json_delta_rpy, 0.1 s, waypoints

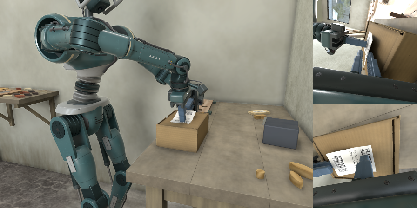R 511 -91 98, 0 25 -97, 3 -97 -25, 0. L 504 7 110, 4 -98 -17, 0 17 -99, 13. Base. Camera 747 -858 346, -40 89 -23, 91 41 -1

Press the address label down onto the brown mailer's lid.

{"right": {"position": {"x": 0.1, "y": -0.8, "z": -4.0}, "rotation": {"roll": -0.1, "pitch": 0.1, "yaw": 0.0}}, "left": {"position": {"x": -0.9, "y": 32.6, "z": 5.9}, "rotation": {"roll": -0.2, "pitch": 0.2, "yaw": 0.3}}, "base": {"forward": -0.1, "left": 0.2, "turn_left": 0.0}}
